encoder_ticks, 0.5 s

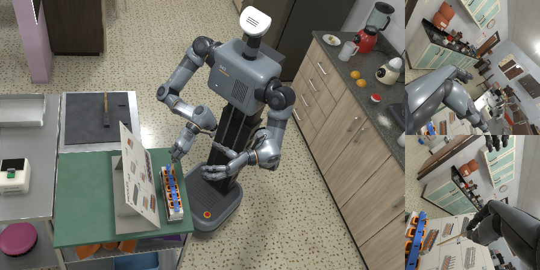R joints 36 15 -57 114 -17 -88 38, 541 52 1172, 48 -21 -85, 83 42 36, 0, tips 16 38 123, 24 50 124, 6 44 65, -13 41 59. L joints 15 20 18 135 54 -76 80, 556 218 1363, 34 -93 -16, -92 -36 14, 96, tips 17 13 122, 29 -106 123, 6 -107 125, -18 -107 121. Torso joints 823. Base. Camera 1258 572 2351, -58 -33 -75, -65 74 17
2455,2223,1403,3343,1857,1049,2479,0,16,38,123,24,50,124,6,44,65,-13,41,59,2220,2271,2250,3587,2658,1180,2964,96,17,13,122,29,-106,123,6,-107,125,-18,-107,121,823,0,0,2048

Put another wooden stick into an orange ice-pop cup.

2530,2179,1308,3172,1859,1113,2612,1,17,44,122,23,45,122,6,44,65,-13,41,59,2219,2271,2250,3588,2659,1180,2964,96,17,13,122,29,-106,124,6,-107,125,-18,-107,121,823,0,0,2048
